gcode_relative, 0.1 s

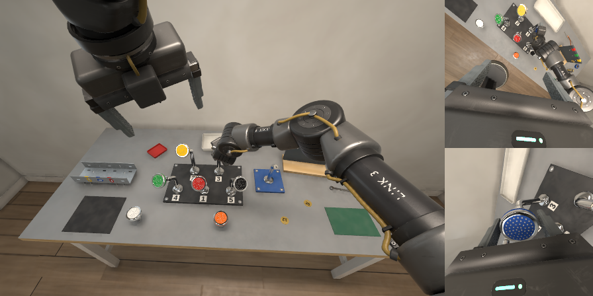R 699 40 256, 69 13 -71, -56 -52 -64, 74. L 377 112 670, 38 0 -93, 44 -88 18, 110. Base. Head 3 45. Camera 132 4 839, 71 3 -70, 5 -100 0

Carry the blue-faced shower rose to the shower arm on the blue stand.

T1 G91 G1 X0.4 Y0.2 Z-0.5 A8.7 B2.3 C-8.4 S73.8
